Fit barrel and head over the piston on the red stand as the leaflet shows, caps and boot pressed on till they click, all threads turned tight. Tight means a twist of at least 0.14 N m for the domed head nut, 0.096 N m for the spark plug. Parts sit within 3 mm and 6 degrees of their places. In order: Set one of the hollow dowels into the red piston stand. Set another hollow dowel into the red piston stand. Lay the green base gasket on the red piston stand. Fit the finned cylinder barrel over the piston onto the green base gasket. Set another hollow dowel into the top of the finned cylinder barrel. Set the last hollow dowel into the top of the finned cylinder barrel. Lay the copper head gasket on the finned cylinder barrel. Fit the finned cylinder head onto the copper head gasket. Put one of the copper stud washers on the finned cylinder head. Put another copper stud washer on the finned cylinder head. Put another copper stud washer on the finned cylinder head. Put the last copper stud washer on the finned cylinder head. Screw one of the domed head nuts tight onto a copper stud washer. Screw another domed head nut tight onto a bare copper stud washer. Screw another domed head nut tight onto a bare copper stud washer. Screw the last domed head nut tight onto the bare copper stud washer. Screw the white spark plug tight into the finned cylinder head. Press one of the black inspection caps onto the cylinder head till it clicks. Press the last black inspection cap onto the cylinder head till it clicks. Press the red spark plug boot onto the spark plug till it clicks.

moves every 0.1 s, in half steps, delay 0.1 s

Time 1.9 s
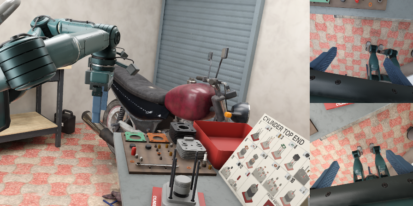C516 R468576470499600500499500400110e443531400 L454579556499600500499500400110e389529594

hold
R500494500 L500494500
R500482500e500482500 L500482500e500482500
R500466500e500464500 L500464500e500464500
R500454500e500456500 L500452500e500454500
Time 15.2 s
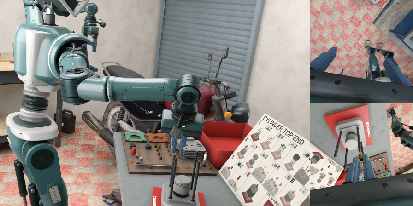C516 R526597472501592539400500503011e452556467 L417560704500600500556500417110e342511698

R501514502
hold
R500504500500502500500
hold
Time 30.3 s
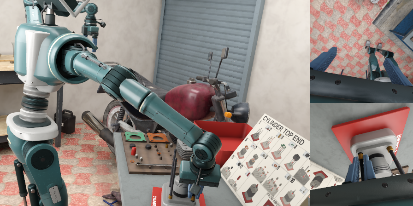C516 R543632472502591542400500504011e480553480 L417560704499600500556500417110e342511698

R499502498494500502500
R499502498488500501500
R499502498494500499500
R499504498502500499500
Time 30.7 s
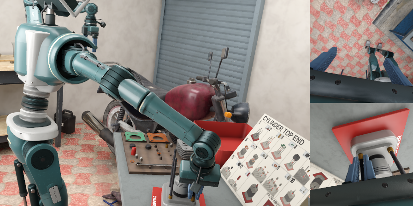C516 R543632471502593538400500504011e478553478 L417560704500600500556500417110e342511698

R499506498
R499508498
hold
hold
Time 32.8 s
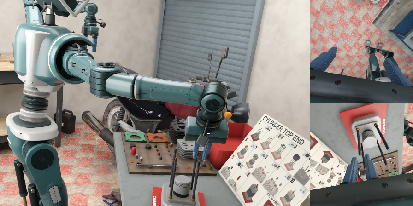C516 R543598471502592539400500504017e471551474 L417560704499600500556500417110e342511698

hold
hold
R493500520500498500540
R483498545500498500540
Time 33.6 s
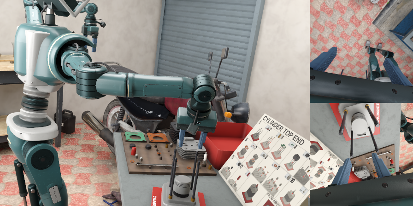C516 R535598493500592540400500500058e460551469 L417560704499600500556500417110e342511698

R460522614503496500540e481510494
R462528613503496500532e488508497
R461532611503496500500
R462534610504496502500
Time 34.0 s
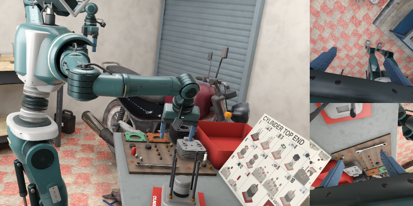C516 R526604518499591541400500497094e457553468 L417560704499600500556500417110e342511698

R463536612504494502500
R462536610503494500500
R464534609503496500500
R462534610503496500500
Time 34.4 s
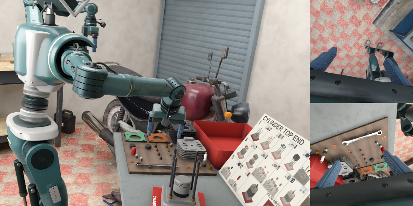C516 R518612542497591542400499494099e463551470 L417560704499600500556500417110e342511698

R462536610503496500500
R462536610503496500500
R464536609503494500500
R464536609503494498500
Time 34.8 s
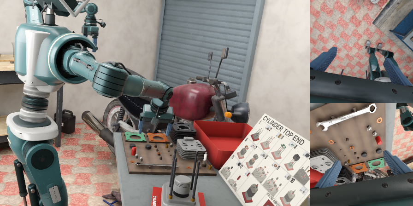C516 R509620566495590544401499490099e478551478 L417560704499600500556500417110e342511698

R464538609502496499500
R463540607503496500500e586508579
R464542609503496500500
R466540605502496499500
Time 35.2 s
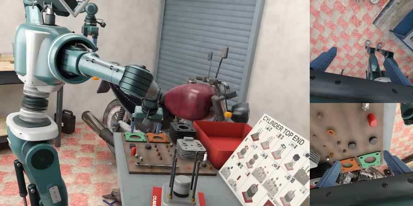C516 R501629590494589545401500486099e496553495 L417560704499600500556500417110e342511698

R464540599503496500500
R471536589503496500500
R480530564
R491522534
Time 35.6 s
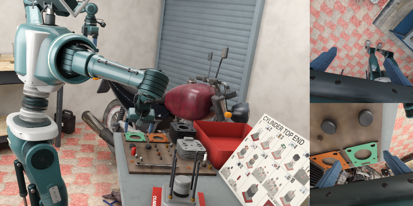C516 R494637609492589546401499483099e506559514 L417560704499600500556500417110e342511698

R497512512
hold
hold
hold
hold
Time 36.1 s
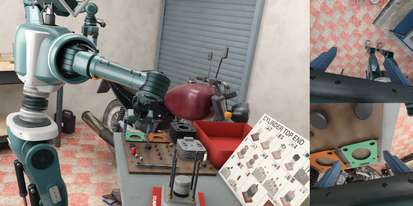C516 R493638611492589546401500483099e506560516 L417560704500600500556500417110e342511698

R502500499
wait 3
R502516499
R502532499
R500536500
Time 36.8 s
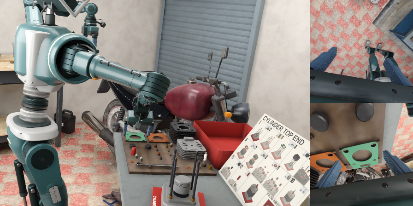C516 R494642610492589546401500484099e506562517 L417560704500600500556500417110e342511698

R500530500
R500516500
hold
R500500500
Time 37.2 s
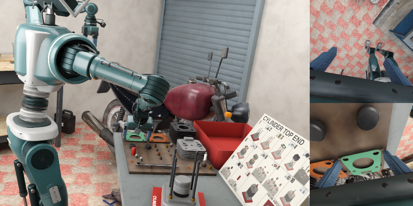C516 R494646611492589546401500483099e506564518 L417560704500600500556500417110e342511698

hold
R500500500499500498480
Re502494503
R500500500
hold
R500498500
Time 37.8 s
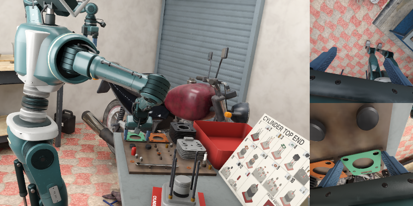C516 R494646610493589545401500483090e507563518 L417560704500600500556500417110e342510698

R502482493
R506462481
R515450446501502502500
R525448412501504502500
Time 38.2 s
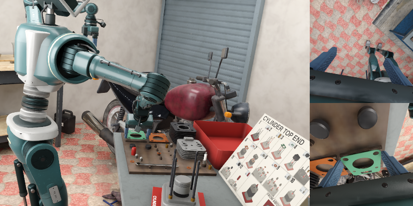C516 R495640607493589545401500483089e504559511 L417560704499600500556500417110e342511698

R530450396500504500500
R529454394500504500500
R530458393498504501500
R531458390498504501500
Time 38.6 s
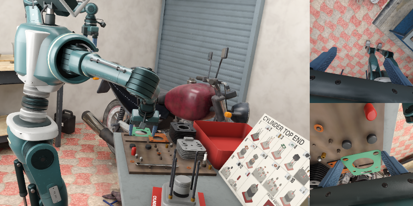C516 R501629584494589546401500487089e489553487 L417560704500600500556500417110e342511698

R533458391500504500500
R532460389500506500500
R532460389500506500500e410500449
R532460392500504500500e417508462
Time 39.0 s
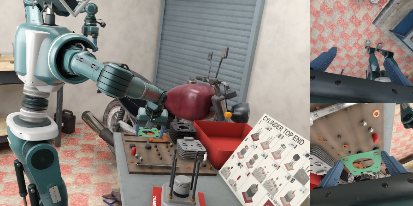C516 R509620560496589546400500491089e469551473 L417560704500600500556500417110e342511698

R533460391500504500500e429510471
R533462391498504501500e442506478
R532462389498504501500e451504484
R532460389498506501500e463504490
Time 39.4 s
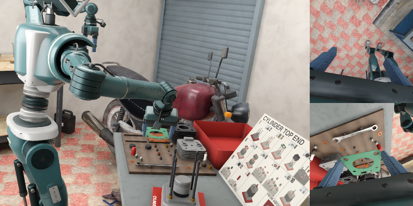C516 R515612539497588547400500494089e457552468 L417560704500600500556500417110e342511698

R533460391e475504493
R533460391500504500500e485502496
R533464391500506500500e494504499
R534468388499506498500
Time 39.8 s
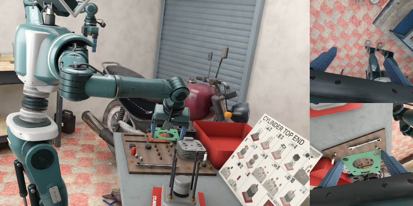C516 R523602512499588547400500498089e451553466 L417560704500600500556500417110e342510698

R534478385497504500500
R535486387498504501500
R536494391498506501500
R532504402497506500500e544500512
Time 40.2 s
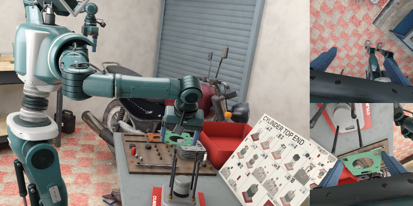C516 R531597487500588548400499502089e456552468 L417560704500600500556500417110e342510698

R522514432
R513518460
R508512484
hold
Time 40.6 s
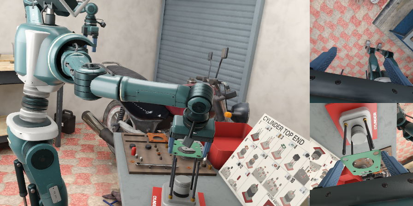C516 R534599474502588547400500504089e461552469 L417560704500600500556500417110e342511698

hold
hold
hold
R500506500
R500510500499500498500
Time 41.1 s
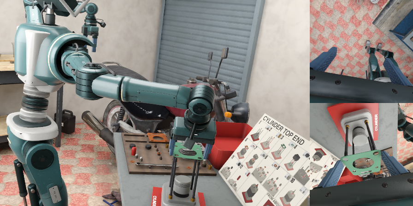C516 R535600474502589546400500504089e462552470 L417560704500600500556500417110e342511698

R500508500
R500504500
R501502502
R501502502
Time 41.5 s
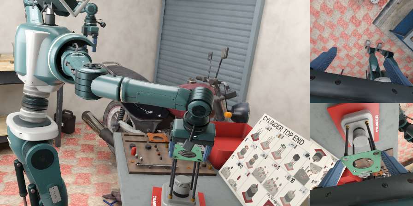C516 R535601474502589546400501504089e461552469 L417560704500600500556500417110e342511698

hold
hold
R499502498
R497502500
R500504500
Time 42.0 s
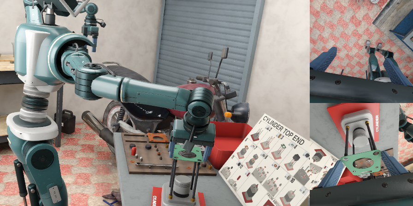C516 R535602474502589546400501504089e461552469 L417560704499600500556500417110e342511698

R500506500
R500506500
hold
hold
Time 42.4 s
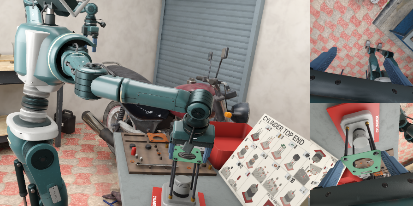C516 R535603474502589546400500504089e461552469 L417560704499600500556500417110e342511698

hold
R500514500
R500530500503500500500
R502548499504502499500
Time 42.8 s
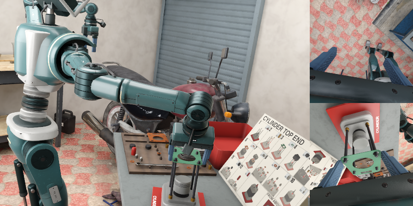C516 R535606474502588547400500504089e462552470 L417560704500600500556500417110e342511698

R502560499504502499500
R500566500507500500500
R501566502
R500566500504500499500
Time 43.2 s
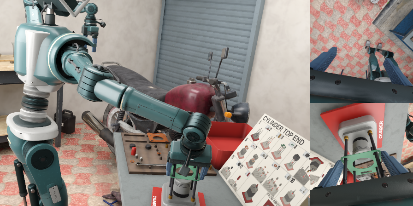C516 R535620474502586550400500505089e465553471 L417560704500600500556500417110e342511698

R500562500507500500500
R502546499
R502528499
R499514498
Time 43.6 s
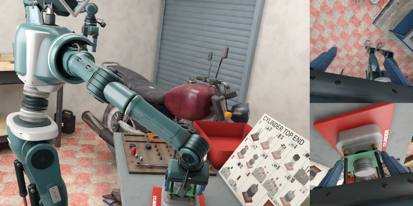C516 R535630474502585553400500504089e470554474 L417560704500600500556500417110e342511698

hold
hold
hold
R499504498
R499506498497500500500
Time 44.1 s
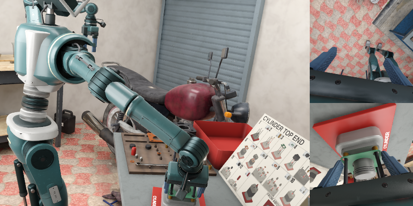C516 R535631473503585553400500504089e472554474 L417560704500600500556500417110e342511698

R499506498
R499504498
R500502500
R501502502e506494501
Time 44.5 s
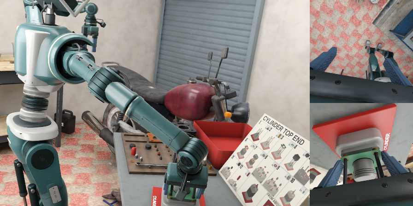C516 R535632473503585552400501504089e471554474 L417560704500600500556500417110e342511698

R500502500e507492502
R499500498e503494500
R500500500
R501500504
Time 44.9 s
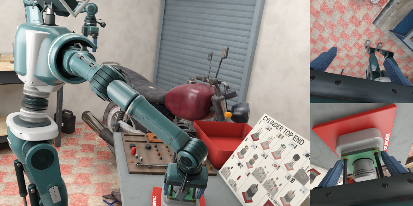C516 R535632474503585552400500504089e472553475 L417560704499600500556500417110e342511698

R502502503497500500500
R500502500
R499504498496500501500
R500504497491500502500
